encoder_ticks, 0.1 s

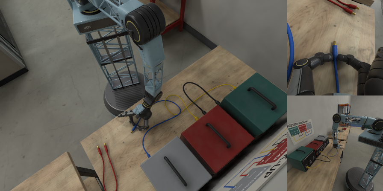R joints -26 79 -3 102 82 -42 83, 647 50 869, 37 -59 -72, -78 -62 12, 11, tips 0 -18 158, 30 125 157, 0 16 160, -30 124 158. Torso joints 835. Base. Camera 1019 142 1952, -47 1 -88, 22 97 -11
1749,2945,2017,3213,2985,1574,2990,11,0,-18,158,30,125,157,0,16,160,-30,124,158,835,0,0,2048

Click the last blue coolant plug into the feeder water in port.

1748,2946,2017,3213,2982,1574,2994,0,0,-17,158,30,125,157,0,12,160,-30,125,157,835,0,0,2048
